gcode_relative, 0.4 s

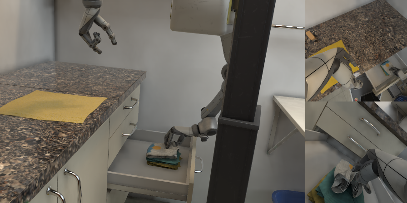R 219 -386 89, 47 10 -87, 86 17 48, 1, tips 16 37 136, 27 53 135, 5 56 136, -11 52 131. L 375 27 610, -51 -38 -77, -82 -4 57, 33, tips 13 -17 134, 16 -84 135, 7 -47 80, -11 -44 71. Base. Camera -152 1000 742, 31 -91 -28, -93 -35 8

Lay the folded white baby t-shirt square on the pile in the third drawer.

T1 G91 G1 X-6.0 Y-1.2 Z-7.3 A-0.2 B-0.5 C0.0 S0.0
T2 G91 G1 X0.0 Y0.0 Z0.0 A0.0 B0.0 C0.0 S33.0
